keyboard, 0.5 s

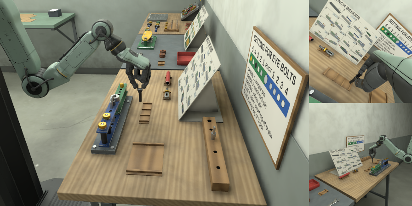R -67 461 939, 1 100 -1, 100 -1 -9, 6, tips 19 39 148, 21 74 150, 8 54 76, -13 52 67. Base. Camera 626, -1 50 86, 100 1 0

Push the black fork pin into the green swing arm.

> a78 r12 w78 x6
